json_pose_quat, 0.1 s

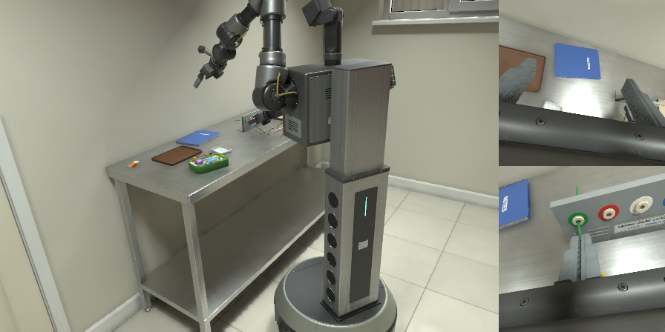R 671 76 905, 78 42 -47, 48 -88 0, 2. L 491 363 1197, 77 19 -61, 40 -89 22, 110. Base. Camera -1147 873 1485, 85 -36 -39, -41 -91 -6
{"right": {"position": [0.671, 0.076, 0.905], "rotation": [0.128, -0.830, -0.209, -0.500], "gripper": 0.002}, "left": {"position": [0.491, 0.363, 1.197], "rotation": [0.010, 0.867, 0.233, 0.441], "gripper": 0.110}, "base": [0.000, 0.000, 0.000]}

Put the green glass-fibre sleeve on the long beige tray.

{"right": {"rotation": [0.125, -0.837, -0.211, -0.489], "gripper": 0.000}, "left": {"position": [0.491, 0.363, 1.198]}}
